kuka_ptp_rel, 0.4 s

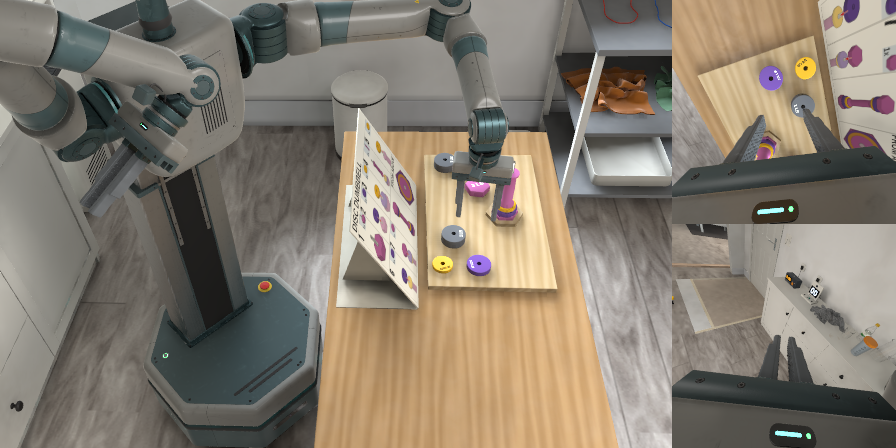R joints 155 21 -129 134 -55 111 -23, 360 -323 535, -3 -85 -52, -99 -6 16, 14. L joints 86 63 -100 100 85 -77 -17, 574 435 130, 0 1 -100, -81 -58 0, 70. Torso joints 774. Base. Camera 1234 -529 1290, -54 44 -72, 67 74 -5

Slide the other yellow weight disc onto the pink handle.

R: PTP_REL {A1 -0.05, A2 -0.11, A3 0.02, A4 0.07, A5 0.06, A6 -0.11, A7 0.16}
L: PTP_REL {A1 -3.03, A2 -6.89, A3 -0.33, A4 1.58, A5 -3.21, A6 1.89, A7 42.57}
SET_torso({t1 0.9})
